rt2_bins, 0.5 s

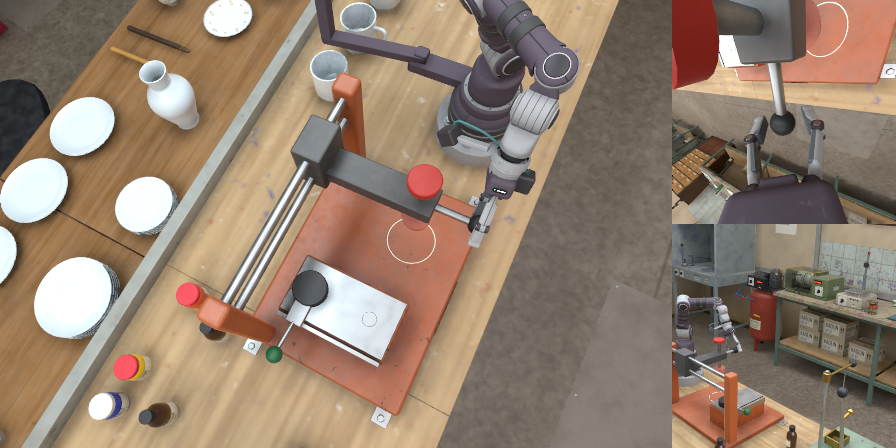R 289 70 229, 46 2 -89, -88 -15 -46, 45. Camera 541 33 849, -25 -23 -94, -46 88 -9

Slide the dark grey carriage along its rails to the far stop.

0 122 129 139 128 129 139 8
